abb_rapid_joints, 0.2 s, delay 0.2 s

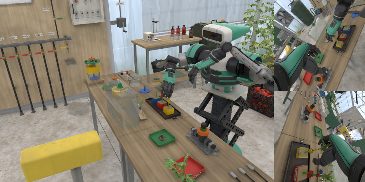R joints 79 43 -55 119 59 -77 13, 522 -65 139, 26 -9 -96, 65 75 10, 58, tips 15 11 124, 21 83 126, 4 84 125, -12 84 121, -27 86 109. L joints 100 52 -52 106 94 -87 4, 496 141 279, 7 -1 -100, -64 76 -5, 58, tips 15 -10 125, 21 -83 126, 4 -83 126, -12 -84 122, -28 -85 109. Torso joints 200. Base. Camera 1436 803 743, -56 -72 -42, -78 63 -5
T_ROB_R: MoveAbsJ [78.7,43.5,-54.9,118.7,59.0,-77.2,13.1], vmax, fine, tool0;
T_ROB_R: g_MoveTo 57.6;
T_ROB_R: Set_thumb [15.3,10.6,124.3];
T_ROB_R: Set_index [21.2,82.8,125.6];
T_ROB_R: Set_middle [3.9,83.7,125.4];
T_ROB_R: Set_ring [-12.4,83.7,121.5];
T_ROB_R: Set_little [-27.3,85.8,109.1];
T_ROB_L: MoveAbsJ [99.5,51.7,-51.5,105.5,94.2,-86.8,4.3], vmax, fine, tool0;
T_ROB_L: g_MoveTo 57.6;
T_ROB_L: Set_thumb [15.0,-10.5,124.5];
T_ROB_L: Set_index [21.2,-82.9,125.6];
T_ROB_L: Set_middle [4.0,-83.3,125.7];
T_ROB_L: Set_ring [-12.4,-83.8,122.0];
T_ROB_L: Set_little [-27.7,-85.5,109.2];
Set_torso [199.6];
Set_base [0.0,0.0,0.0];

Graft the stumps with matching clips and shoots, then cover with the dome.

T_ROB_R: MoveAbsJ [84.6,41.2,-52.7,117.1,65.2,-82.7,14.3], vmax, fine, tool0;
T_ROB_R: g_MoveTo 57.8;
T_ROB_R: Set_thumb [14.9,10.2,124.3];
T_ROB_R: Set_index [21.3,83.3,125.6];
T_ROB_R: Set_middle [3.8,83.3,125.3];
T_ROB_R: Set_ring [-12.4,83.3,121.5];
T_ROB_L: MoveAbsJ [99.3,51.8,-51.6,105.5,94.1,-86.6,4.3], vmax, fine, tool0;
T_ROB_L: g_MoveTo 57.5;
T_ROB_L: Set_thumb [14.7,-10.1,124.7];
T_ROB_L: Set_index [21.2,-83.1,125.6];
T_ROB_L: Set_middle [3.9,-83.4,125.7];
T_ROB_L: Set_ring [-12.5,-84.0,122.0];
T_ROB_L: Set_little [-27.7,-86.1,109.1];
Set_torso [200.6];
